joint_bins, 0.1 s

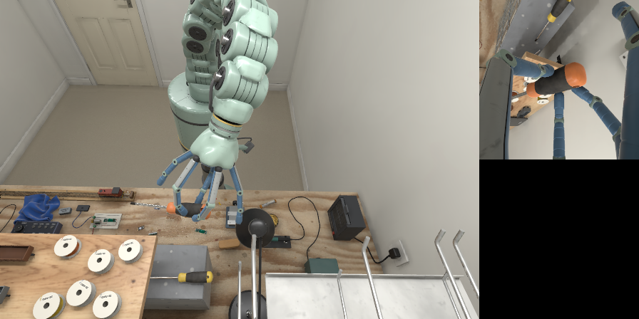R joints 54 8 -19 15 9 23 33, 458 -393 632, 6 -54 -84, 42 -75 51, 31, tips 0 -21 190, 102 -33 189, 14 19 191, -12 17 191, -103 -33 189. Torso joints 475. Camera 689 -498 1137, -41 44 -80, 70 71 3

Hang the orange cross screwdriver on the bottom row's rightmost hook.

132 130 122 122 124 132 150 23 128 128 128 128 128 128 128 128 128 128 128 128 128 128 128 128
